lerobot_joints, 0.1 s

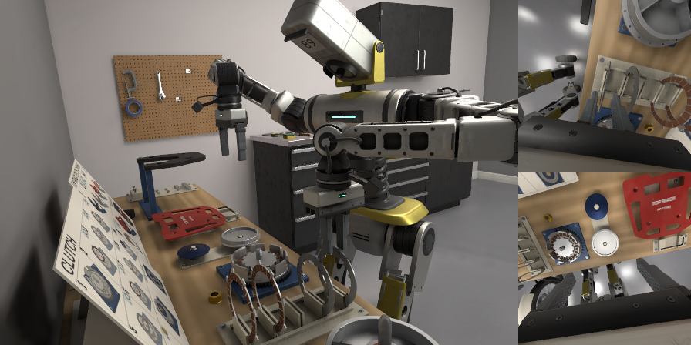R joints 143 50 -124 122 -58 82 -106, 342 -200 274, 0 0 -100, -25 -97 -1, 110. L joints 85 47 -89 118 86 -90 -33, 380 161 126, 0 0 -100, 97 -25 0, 24. Torso joints 427. Base. Camera 881 531 416, -64 -74 -22, -75 66 -7
{"right_j1.pos": 142.9, "right_j2.pos": 50.1, "right_j3.pos": -124.3, "right_j4.pos": 121.9, "right_j5.pos": -58.2, "right_j6.pos": 82.2, "right_j7.pos": -105.7, "right_grip.pos": 100, "left_j1.pos": 85.5, "left_j2.pos": 47.2, "left_j3.pos": -88.7, "left_j4.pos": 118.2, "left_j5.pos": 86.3, "left_j6.pos": -89.6, "left_j7.pos": -33.5, "left_grip.pos": 22, "t1.pos": 426.6, "forward.pos": 0.0, "left.pos": 0.0, "turn_left.pos": 0.0}

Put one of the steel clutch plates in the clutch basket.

{"right_j1.pos": 142.9, "right_j2.pos": 50.1, "right_j3.pos": -124.3, "right_j4.pos": 121.9, "right_j5.pos": -58.3, "right_j6.pos": 82.2, "right_j7.pos": -105.7, "right_grip.pos": 100, "left_j1.pos": 84.7, "left_j2.pos": 47.2, "left_j3.pos": -89.1, "left_j4.pos": 118.1, "left_j5.pos": 85.2, "left_j6.pos": -88.9, "left_j7.pos": -33.5, "left_grip.pos": 22, "t1.pos": 426.6, "forward.pos": 0.1, "left.pos": -0.1, "turn_left.pos": 0.0}
